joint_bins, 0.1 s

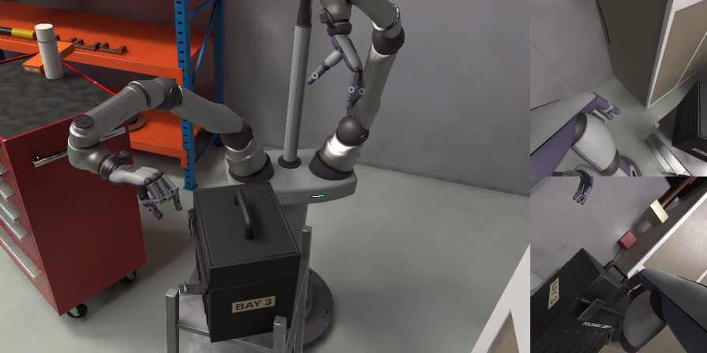R joints 36 30 52 58 91 -103, 523 -430 1070, 41 46 -79, 35 72 60, 22, tips 17 21 137, 25 81 138, 5 36 98, -11 31 88. L joints -56 14 62 142 -108 -76, 304 11 1273, 11 -43 -90, -56 -77 30, 106, tips 17 12 136, 28 -115 137, 5 -116 138, -18 -116 134. Camera 1418 -355 1825, -79 15 -59, 14 99 6

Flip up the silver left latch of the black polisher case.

128 128 128 128 129 127 51 128 128 128 128 128 128 128 128 128 128 128 128 128 128 128 128 128 128 255 128 128 128 128 128 128 128 128 128 128 128 128
